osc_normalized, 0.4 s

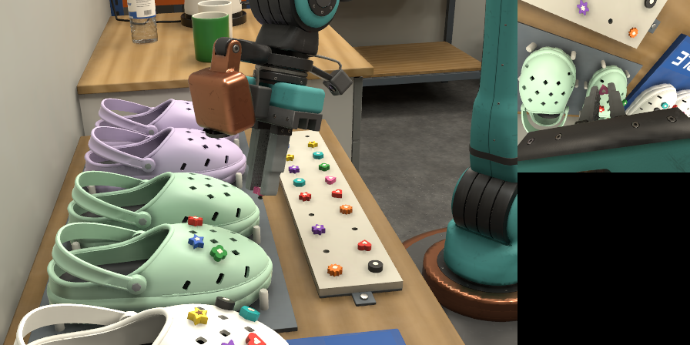R 417 555 113, 13 31 -94, -81 59 8, 16. Camera 264 1239 446, 20 -89 -41, -98 -21 -3

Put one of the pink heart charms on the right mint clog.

[0.205, 0.118, -0.059, 0.237, 0.165, -0.559, 0.99]
